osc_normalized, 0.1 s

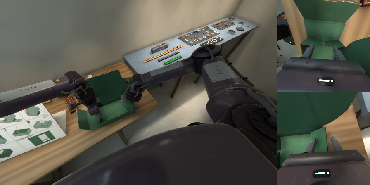R 507 -124 74, 53 1 -85, 0 -100 -1, 51. L 478 93 83, 0 0 -100, 100 1 0, 66. Base. Camera 120 -30 695, 52 -23 -82, -41 -91 0

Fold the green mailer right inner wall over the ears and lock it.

[-0.014, 0.004, -0.062, -0.006, 0.038, -0.001, 0.59, -0.001, 0.004, 0.000, 0.000, 0.000, 0.000, -0.21, 0.000, 0.000, 0.000]
